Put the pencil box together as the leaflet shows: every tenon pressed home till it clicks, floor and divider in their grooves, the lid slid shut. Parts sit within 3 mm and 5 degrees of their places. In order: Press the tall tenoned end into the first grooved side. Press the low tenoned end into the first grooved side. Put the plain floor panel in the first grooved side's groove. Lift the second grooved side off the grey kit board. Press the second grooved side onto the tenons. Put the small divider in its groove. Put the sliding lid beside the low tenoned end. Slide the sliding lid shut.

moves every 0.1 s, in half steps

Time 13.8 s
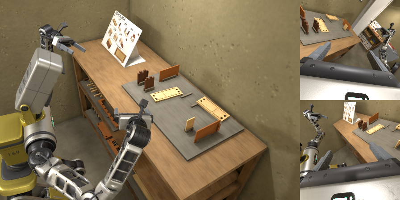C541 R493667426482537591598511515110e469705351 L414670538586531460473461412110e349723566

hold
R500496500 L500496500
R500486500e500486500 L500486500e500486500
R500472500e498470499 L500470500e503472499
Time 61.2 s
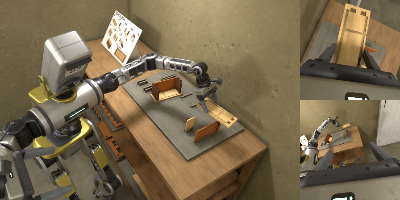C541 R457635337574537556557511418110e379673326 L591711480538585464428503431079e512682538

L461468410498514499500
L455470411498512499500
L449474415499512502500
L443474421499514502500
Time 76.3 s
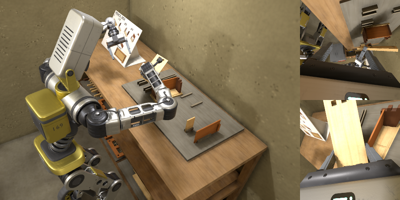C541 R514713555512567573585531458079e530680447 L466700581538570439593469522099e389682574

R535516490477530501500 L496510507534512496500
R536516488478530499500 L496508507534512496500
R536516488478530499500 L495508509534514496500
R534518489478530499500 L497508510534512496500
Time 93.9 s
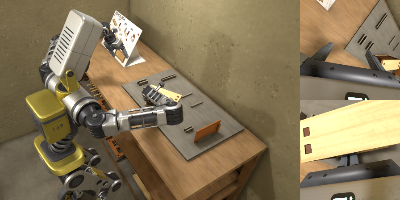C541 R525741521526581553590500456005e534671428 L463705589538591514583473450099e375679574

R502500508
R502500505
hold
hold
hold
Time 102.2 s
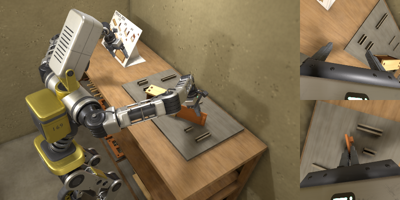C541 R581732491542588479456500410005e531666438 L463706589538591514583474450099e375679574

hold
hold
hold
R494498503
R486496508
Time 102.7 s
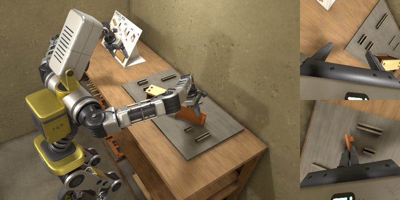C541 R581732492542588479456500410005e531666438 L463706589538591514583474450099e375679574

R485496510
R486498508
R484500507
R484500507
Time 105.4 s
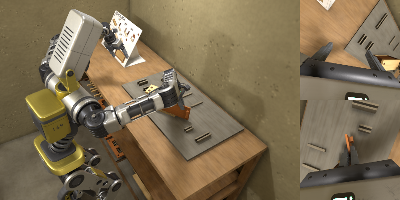C541 R560732502542588479456500410019e528662445 L463706589538591514583473450099e375679574

hold
hold
R500496500
R493482505
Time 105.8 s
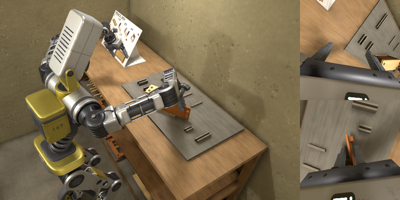C541 R560731502542588479456500410025e528662445 L463706589538591514583474450099e375679574

R484466507
R485456503505502503500
R493454496511502504500
R514464478521502507500
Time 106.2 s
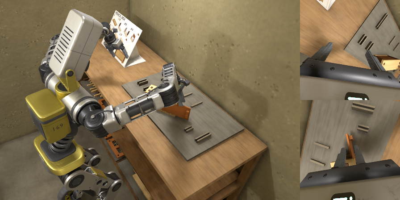C541 R558722502540590485456505411025e528658442 L463706589538591514583473450099e375679574

R533480461529504509500
R543494455534504512500
R544508458534504512500
R535532467533504511500
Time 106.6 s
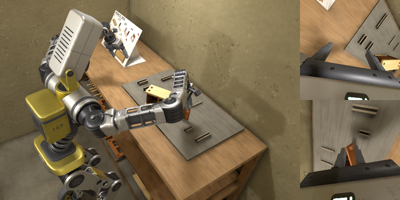C541 R567722493532594507451523416025e532660421 L463705589538591514583473450099e375679574

R524552477534504509475
R515562490533502511500
R506558497531502510500
R502546501524502506500
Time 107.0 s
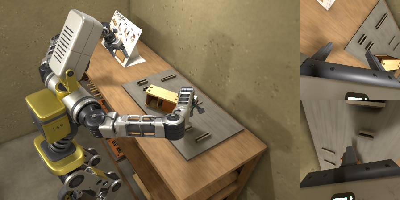C541 R570734491525592529447538424000e534669408 L463706589538591514583473450099e375679574

R502530501516502504500
R499516502
hold
hold
hold
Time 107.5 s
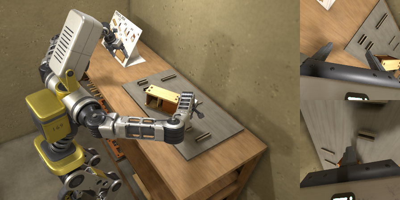C541 R570737491524591533447541426000e534672406 L463706589538591514583473450099e375679574

R487500507e500490504
R473500515
R465500517
R463500516
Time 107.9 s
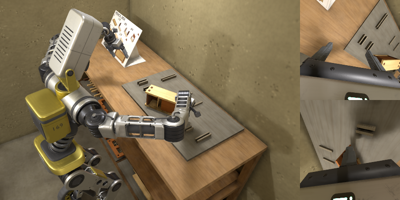C541 R565737493524591533447541426000e534670407 L463706589538591514583474450099e375679574

R464500519
R464500519
R464500519
R465500517
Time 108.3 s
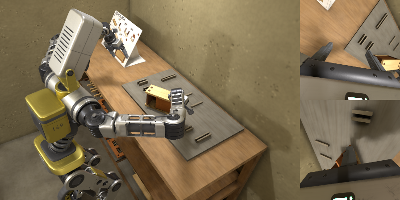C541 R557737497524591533447541426000e534670410 L463706589538591514583474450099e375679574

R464500519
R463500518
R470500513
R478500511
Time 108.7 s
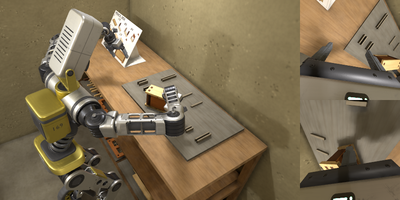C541 R549737501524591533447541426000e534669413 L463706589538591514583473450099e375679574

R483500509e500494509
R487500507e499490511
R494500503
hold
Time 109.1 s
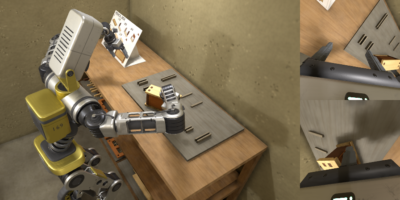C541 R547737502524591533446541426000e534668415 L463706589538591514583473450099e375679574

hold
R507500488
R514496476
R512478466
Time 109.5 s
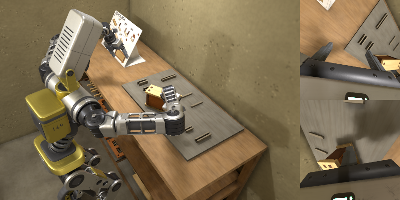C541 R548737500524591533447541426000e534668412 L463706589538591514583473450099e375679574

R506458460500500500540
R501440453500500500540
R500430447500500500540
R496426445499500502520
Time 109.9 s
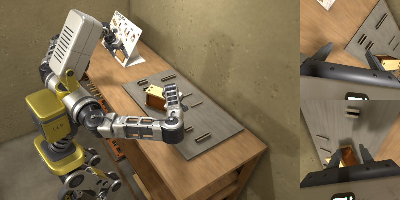C541 R549725490524591533447541426055e532666400 L463706589538591514583473450099e375679574

R496426445
R499430449
R498438453
R499454465e485492469
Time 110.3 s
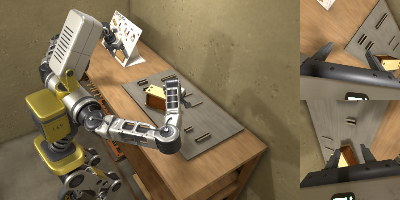C541 R548709478524591533446541426060e528665388 L463706589538591514583473450099e375679574

R499470477
hold
R501496498
hold
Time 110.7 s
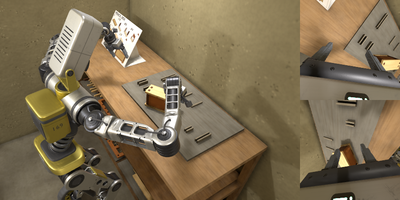C541 R548705475524592533446540426060e526664386 L463706589538591514583474450099e375679574

R500500500
hold
hold
hold
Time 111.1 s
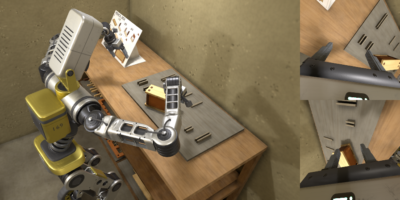C541 R548705475524592533446540426060e526664386 L463706589538591514583474450099e375679574

hold
hold
hold
hold
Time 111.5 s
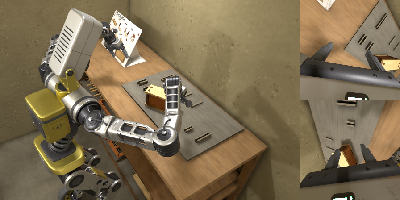C541 R548705475524592533446540426060e526664386 L463706589538591514583473450099e375679574

done
